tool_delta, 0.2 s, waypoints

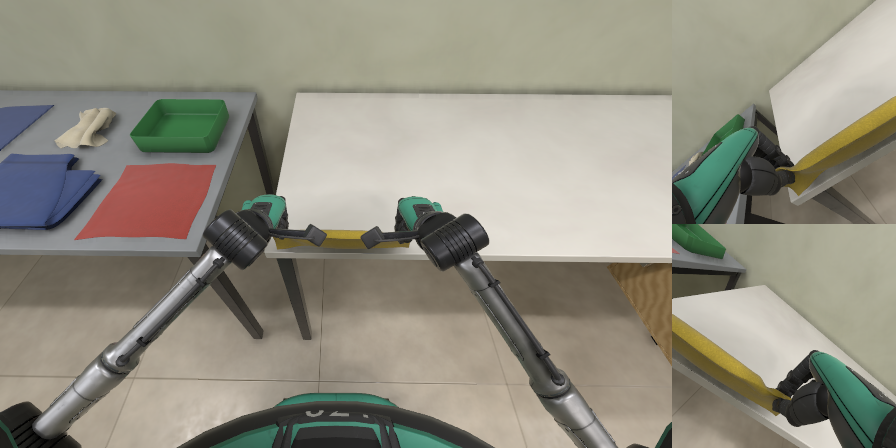R 136 470 339, 0 98 19, 0 -19 98, 0, tips 15 35 125, 21 50 126, 5 51 127, -13 47 122, -28 49 110. L -115 472 346, 0 98 19, 0 19 -98, 0, tips 16 -40 126, 22 -54 127, 3 -50 125, -13 -47 121, -28 -49 109. Base. Head 0 49. Camera 1359, 0 79 61, 100 0 0

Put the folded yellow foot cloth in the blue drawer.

R499500496506500500499t505542478i497477488m501486492l500500500 L500500496494500500500t504458477i497527487m502511493r500500500
